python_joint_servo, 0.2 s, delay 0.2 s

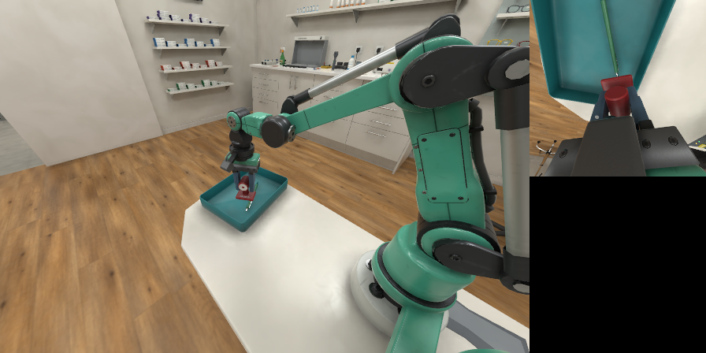R joints -10 30 120 0 90 65, 367 64 98, -1 0 -100, -82 -57 1, 27. Camera 63 280 402, 58 -55 -59, -69 -73 0
arm.servo_j([-0.172, 0.528, 2.093, 0.001, 1.578, 1.133])
arm.gripper.move(0.027)

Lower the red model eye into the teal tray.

arm.servo_j([-0.197, 0.839, 1.902, 0.000, 1.574, 1.167])
arm.gripper.move(0.001)
